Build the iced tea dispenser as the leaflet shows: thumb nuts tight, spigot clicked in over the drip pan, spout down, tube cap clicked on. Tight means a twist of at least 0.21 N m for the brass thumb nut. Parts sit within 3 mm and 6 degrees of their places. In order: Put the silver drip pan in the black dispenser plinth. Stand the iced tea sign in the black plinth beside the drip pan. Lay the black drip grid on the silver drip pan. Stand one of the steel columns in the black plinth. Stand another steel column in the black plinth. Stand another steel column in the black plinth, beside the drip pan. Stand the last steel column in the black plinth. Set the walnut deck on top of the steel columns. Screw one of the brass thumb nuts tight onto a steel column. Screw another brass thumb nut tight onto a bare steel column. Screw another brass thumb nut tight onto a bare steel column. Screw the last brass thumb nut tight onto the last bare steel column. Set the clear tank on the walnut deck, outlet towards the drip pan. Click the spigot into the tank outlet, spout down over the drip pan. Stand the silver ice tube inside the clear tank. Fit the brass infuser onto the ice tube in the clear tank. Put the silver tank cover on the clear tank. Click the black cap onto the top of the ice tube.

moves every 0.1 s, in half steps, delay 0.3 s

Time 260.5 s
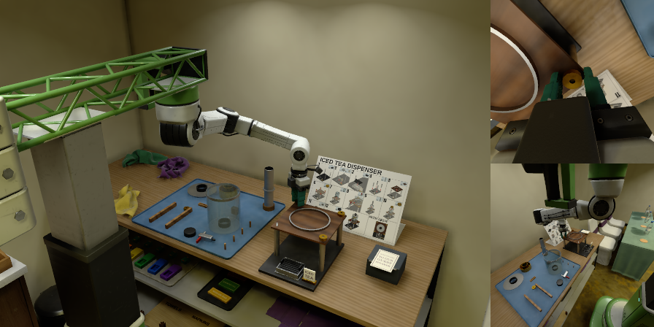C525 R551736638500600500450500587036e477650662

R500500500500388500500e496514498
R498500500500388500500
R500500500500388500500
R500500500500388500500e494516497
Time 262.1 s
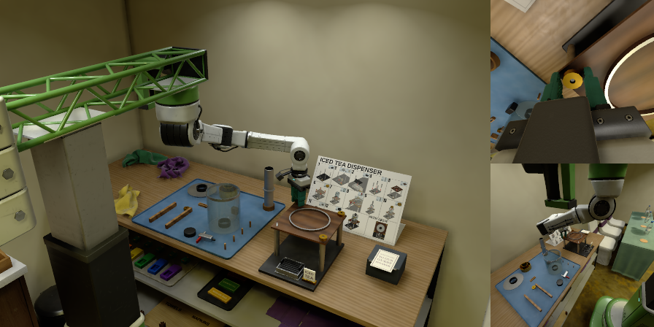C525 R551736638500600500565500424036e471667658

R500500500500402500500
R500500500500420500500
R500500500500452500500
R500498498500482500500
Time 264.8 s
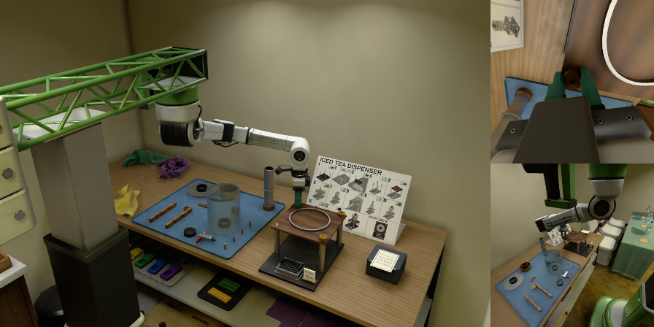C525 R551736638500600500478500403027e473661660

R500498500500612500500
R500498500500612500500
R500498500500614500500e508482503
R500498500500614498500
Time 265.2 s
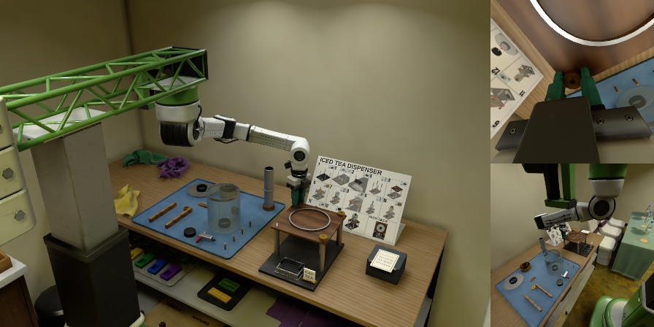C525 R551736638500600500414500448027e474657661

R500498500500614498500
R500498500500612500500e506482503
R500498500500602500500
R500498500500586500500
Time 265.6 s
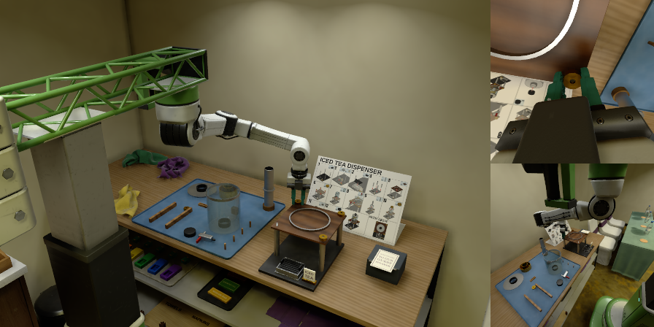C525 R551736638500600500403500525027e476653661

R498498498500552500500
R500498500500520500500
hold
R500500500
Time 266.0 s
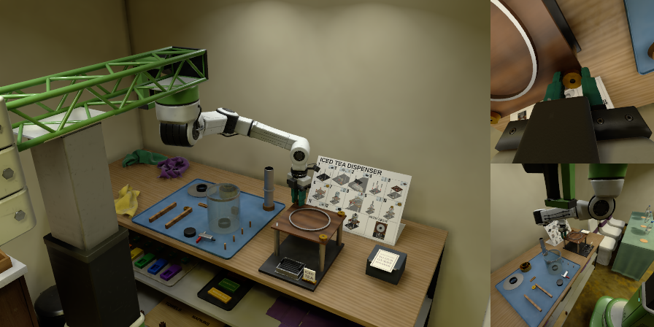C525 R551736638500600500443500582029e477651662

hold
R500500500500500500515
hold
hold
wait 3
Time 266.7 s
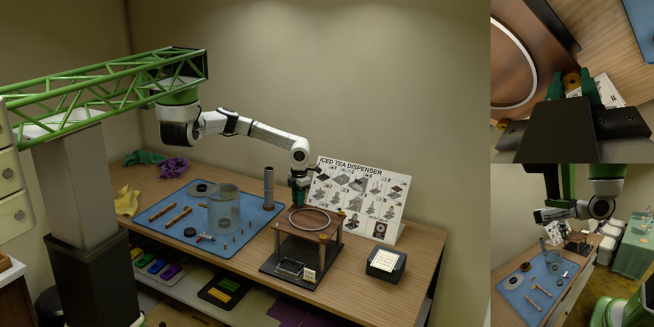C525 R551736638500600500451500587027e477651662

hold
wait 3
R498476500500498500500
R491456505500494500500e488468513
R471458523500482500500
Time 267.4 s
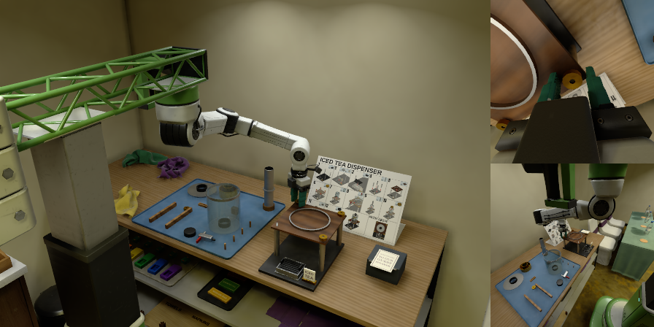C525 R551736638500600500451500587042e477651662

R447474542500472500500
R426488558500464500500
R415496566500462500500e404492525
R411500570500460500500e401490520
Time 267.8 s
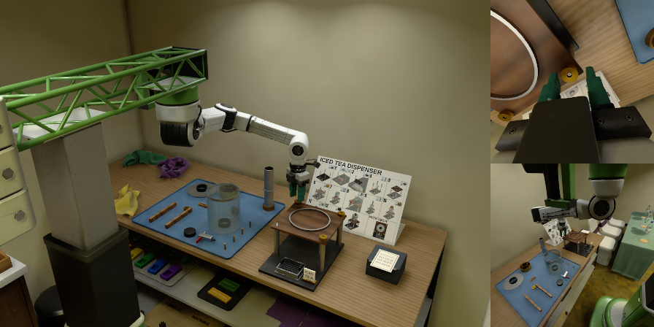C525 R549730640500600500446500584042e474646664

R409500569500462500500e402492514
R409500569500462502500e402494508
R411500572500462502500e405494502
R411498570500462500500e410496497
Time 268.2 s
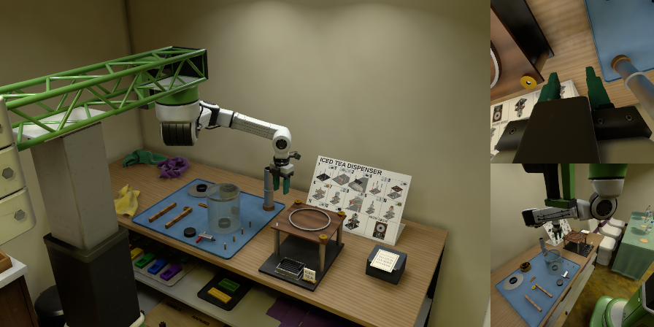C525 R532728653501600500425500566042e455644669

R409500569500462500500e410494493
R409502567500460500500e415494490
R408506563500460500500e419500484
R405516553500462500500e420504480
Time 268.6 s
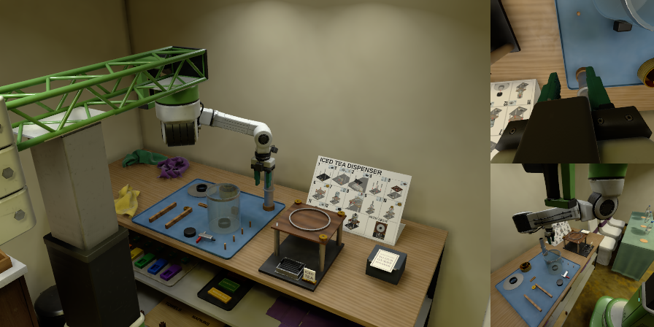C525 R513728668500600500410500544042e434644669

R402526540500462500500e424506477
R400536530500462502500e423516470
R397540522500460502500e422520464
R397546518500460500500e424522461
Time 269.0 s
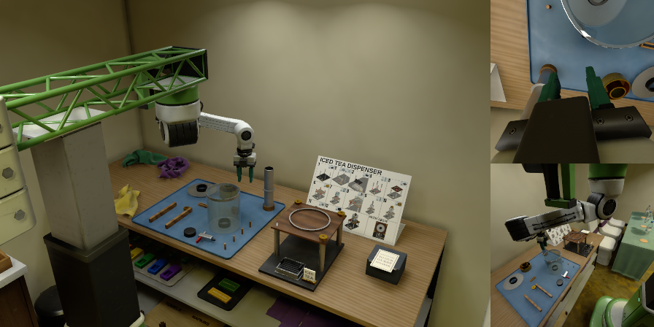C525 R493730680500600500401500517042e417643666

R397546518500462500500e430520459
R397546518500462500500e437520458
R397544518500462500500
R397546516500462500500
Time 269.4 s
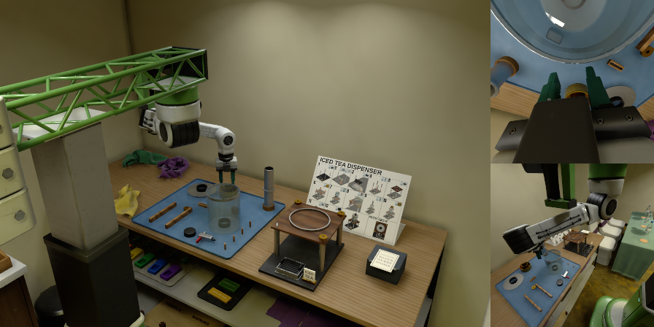C525 R472738685500600500401500488042e401647659

R397546518500462500500
R397546516500462500500
R401544516502462502500e464520461
R416540514502464502500e475516471
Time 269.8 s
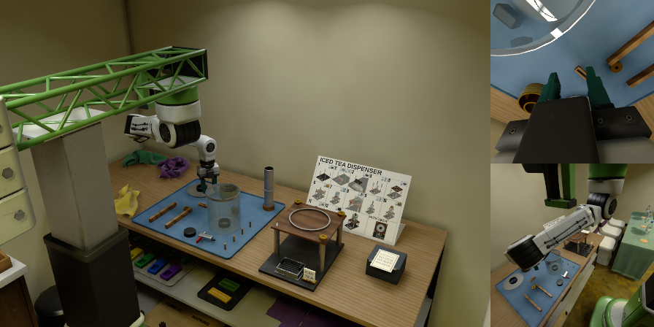C525 R451748689500600500408500461042e388652649

R432536512500468500500
R455530509500478500500
R475524505500488500500
R488514503
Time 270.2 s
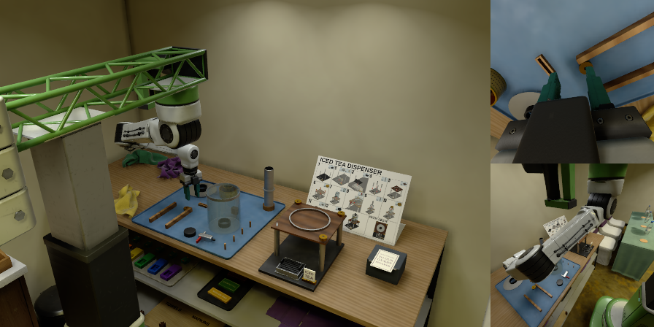C525 R431757692500600500422500438042e381657641

R494508501500498500500
R498504500
R500502500
hold
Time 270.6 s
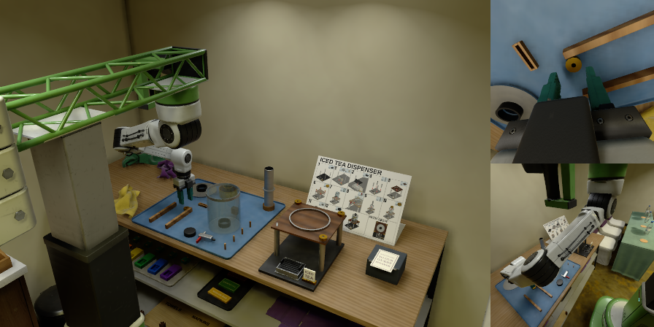C525 R424763693500600500429500430042e380660638

hold
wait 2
R500522498500498500500
R498544498
R498550498
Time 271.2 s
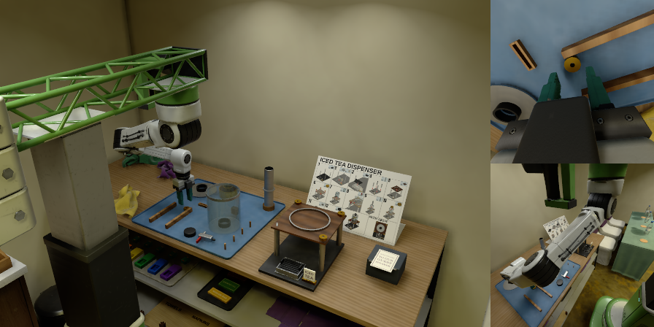C525 R423763693500600500429500429042e380661638

R500540498
R500524498
hold
hold
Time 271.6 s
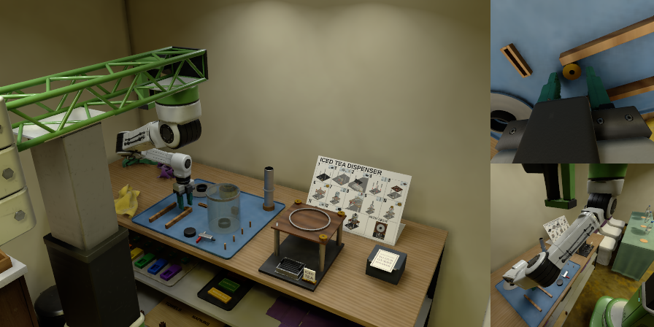C525 R423770693500600499430500429042e382666638

R500498500502500500460
R500498500502500500460
R500500500500500500460
hold
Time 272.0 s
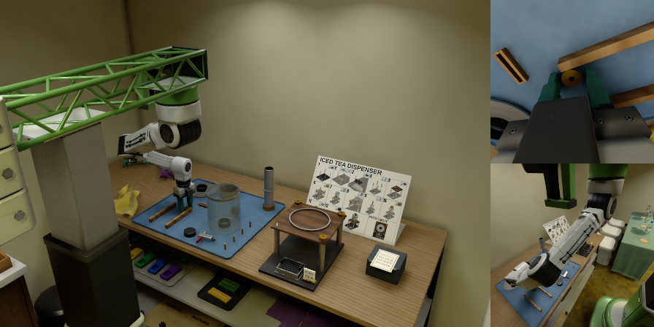C525 R423774693500600500430500429042e384668638

R500500500500500500467
hold
hold
hold
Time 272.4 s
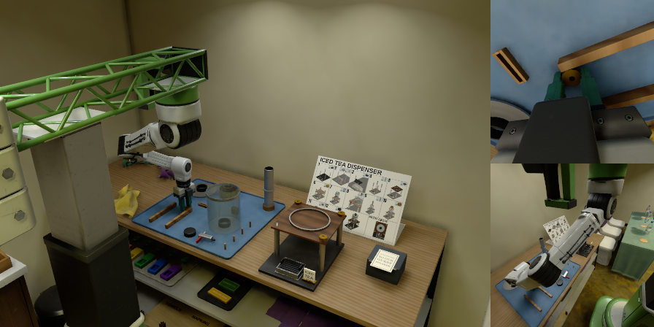C525 R423774693500600500430500429027e384668638

R500498500
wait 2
R502478496500494500500
R503454490500484500500e480466502
R510432471500472500500
R518426448498462500500
R527430429498450500500
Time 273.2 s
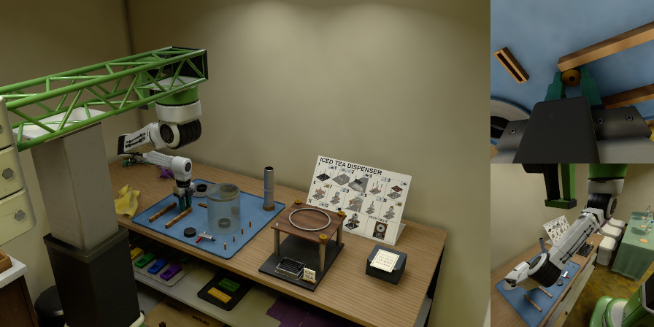C525 R424772692500600500431500428027e383667637

R530438419498442500500
R533444411498442500500
R533448407498446500500
R536452404498448500500
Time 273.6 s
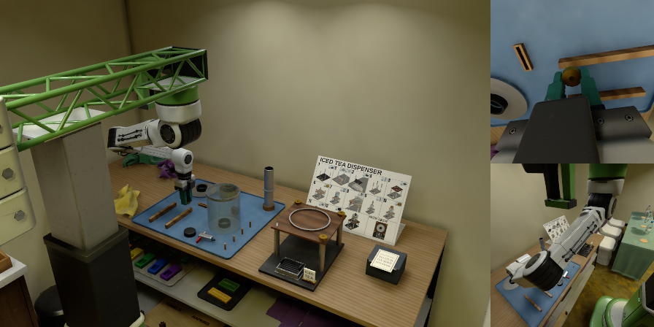C525 R427758683500600501452500412027e375658634

R536454402498448500500
R536454402498450500500
R536454402500450500500
R538454402500450502500
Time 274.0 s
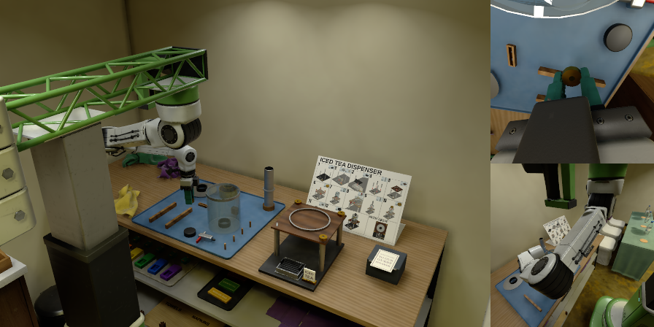C525 R435746662500600500495500400027e367656624

R542454402498448500500
R550458407498448500500
R559462411498446500500
R570466418498444502500
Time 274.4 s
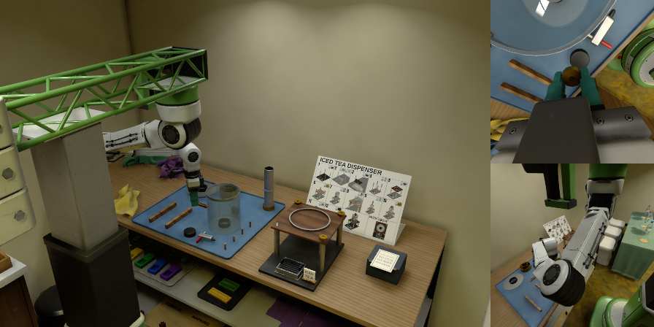C525 R442737644500600501526501404027e365659619

R580472425498444502500e574570551
R589480434500444500500e598552585
R596486441500444500500e619546595
R603490452500446500500e638548589
